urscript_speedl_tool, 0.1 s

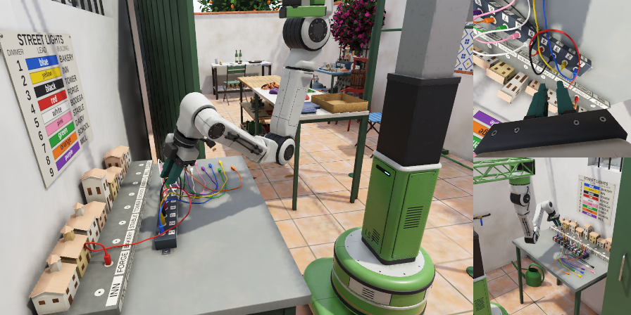R -210 370 767, -46 88 8, 64 39 -66, 21. Base. Camera 562, -1 38 92, 100 3 0

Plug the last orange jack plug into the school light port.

speedl(in_tool([0.244, -0.053, -0.036, 0.15, 0.36, -0.81]), a=5)
rq_move(199)
set_base([0.000, 0.000, 0.00])
